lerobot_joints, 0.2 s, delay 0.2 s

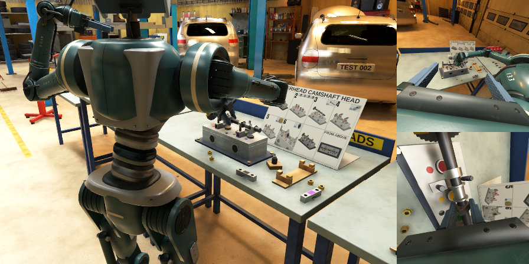R joints 73 22 -85 91 -137 90 6, 559 -102 136, 47 -22 -86, 76 -39 52, 29. L joints 16 66 61 132 -48 88 7, 239 270 531, 55 -77 -31, -81 -58 0, 110. Torso joints 488. Base. Camera -661 -530 554, 84 41 -35, 43 -90 -1
{"right_j1.pos": 72.9, "right_j2.pos": 22.3, "right_j3.pos": -85.4, "right_j4.pos": 91.1, "right_j5.pos": -137.0, "right_j6.pos": 90.1, "right_j7.pos": 5.8, "right_grip.pos": 27, "left_j1.pos": 16.4, "left_j2.pos": 66.2, "left_j3.pos": 61.2, "left_j4.pos": 132.5, "left_j5.pos": -47.5, "left_j6.pos": 87.8, "left_j7.pos": 7.3, "left_grip.pos": 100, "t1.pos": 488.5, "forward.pos": 0.0, "left.pos": 0.0, "turn_left.pos": 0.0}

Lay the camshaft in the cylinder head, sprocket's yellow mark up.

{"right_j1.pos": 73.8, "right_j2.pos": 20.5, "right_j3.pos": -78.8, "right_j4.pos": 80.9, "right_j5.pos": -121.7, "right_j6.pos": 90.4, "right_j7.pos": -4.7, "right_grip.pos": 15, "left_j1.pos": 16.4, "left_j2.pos": 66.0, "left_j3.pos": 61.5, "left_j4.pos": 132.6, "left_j5.pos": -47.5, "left_j6.pos": 88.0, "left_j7.pos": 7.5, "left_grip.pos": 100, "t1.pos": 489.0, "forward.pos": 0.1, "left.pos": 0.0, "turn_left.pos": 0.0}
